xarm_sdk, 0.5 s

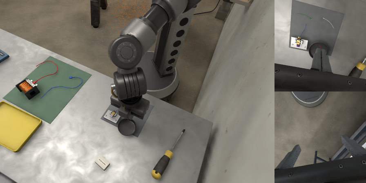R 454 54 194, 0 0 -100, 0 100 0, 110. L 440 706 73, -6 -6 -100, -71 71 0, 1. Camera 549 982 651, -23 -52 -82, -94 32 7
right.set_servo_cartesian([454.0, 53.6, 194.0, -180.0, 0.0, -180.0])
right.set_gripper_position(850)
left.set_servo_cartesian([439.7, 705.6, 72.8, -179.8, -5.1, -135.1])
left.set_gripper_position(6)

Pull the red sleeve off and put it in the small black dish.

right.set_servo_cartesian([454.1, 53.7, 193.9, -180.0, 0.0, -180.0])
left.set_servo_cartesian([444.3, 710.6, 45.8, -179.9, -5.1, -135.1])
left.set_gripper_position(1)
